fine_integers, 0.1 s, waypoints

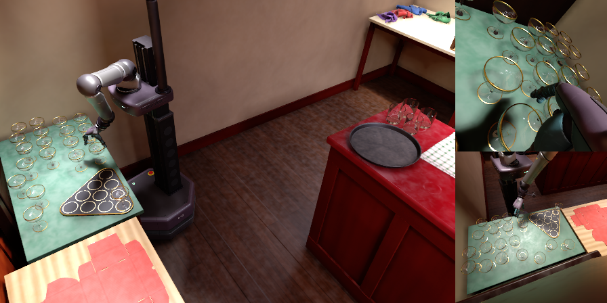R 307 -54 132, 1 0 -100, 53 -85 1, 96, tips 15 -12 123, 24 106 124, 6 106 125, -10 40 66, -22 39 60. Base. Camera 893 1605 1483, -53 -53 -66, -71 70 0
30666,-5385,13218,30171,8626,97,9600,1529,-1246,12288,2395,10637,12408,626,10625,12519,-975,3989,6638,-2152,3903,5977,0,0,0

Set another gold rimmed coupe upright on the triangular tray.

30516,-5669,12779,30234,8385,78,9600,1532,-1325,12306,2390,10633,12413,618,10692,12506,-978,3980,6638,-2170,3973,5824,-22,7,1
